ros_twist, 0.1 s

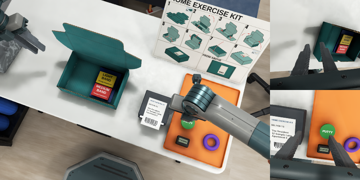R 522 -210 857, 0 0 -100, 0 -100 0, 73. L 578 402 901, 0 -42 -91, 42 -82 38, 26. Base. Camera 317 -93 1767, 25 9 -96, 33 -94 0

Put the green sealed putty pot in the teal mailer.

right_twist: {linear: {x: -0.003, y: -0.068, z: -0.003}, angular: {x: 0.00, y: 0.00, z: 0.00}}
right_gripper: {position: 0.073}
left_twist: {linear: {x: 0.000, y: 0.000, z: 0.000}, angular: {x: 0.00, y: 0.00, z: 0.00}}
left_gripper: {position: 0.026}
cmd_vel: {linear: {x: 0.000, y: 0.000}, angular: {z: 0.00}}
